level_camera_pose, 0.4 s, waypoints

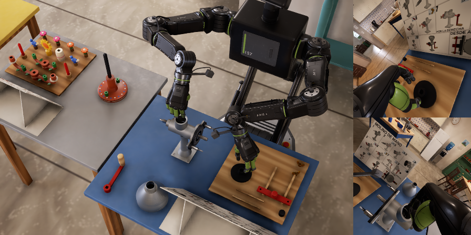R -23 1407 1081, 5 100 -3, -36 -1 -93, 0, tips 21 44 80, 17 48 125, 6 44 74, -10 40 67, -22 38 60. L 213 1590 967, -1 100 2, -51 -2 86, 46, tips 15 -17 124, 23 -77 126, 6 -77 126, -10 -40 66, -21 -39 60. Base. Camera 2475, -3 80 60, 100 3 0
R494852520505600497464499407000t500500500i500500500m500500500r500500500l500500500 L553898492499600502449498586046t500500500i500500500m500500500r500500500l500500500 B500500500

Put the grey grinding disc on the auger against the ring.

Rt500501501 L553911492501600501449500586046
